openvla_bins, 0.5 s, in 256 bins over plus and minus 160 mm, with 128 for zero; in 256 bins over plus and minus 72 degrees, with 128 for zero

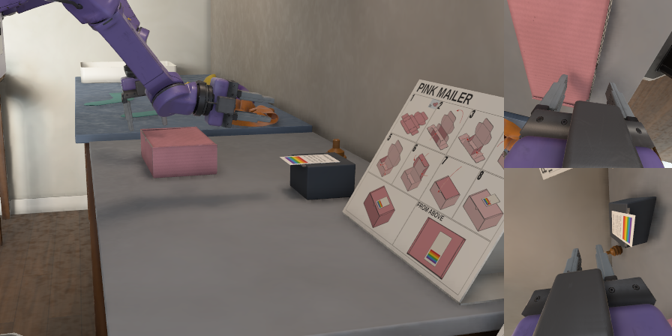R 29 -125 1375, 95 11 28, -17 97 19, 30. L -267 -115 1663, 12 95 27, -96 18 -21, 75. Base. Camera 401, 1 -97 -24

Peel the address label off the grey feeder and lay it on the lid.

128 132 130 128 128 128 82 128 128 128 128 128 128 203 128 128 128
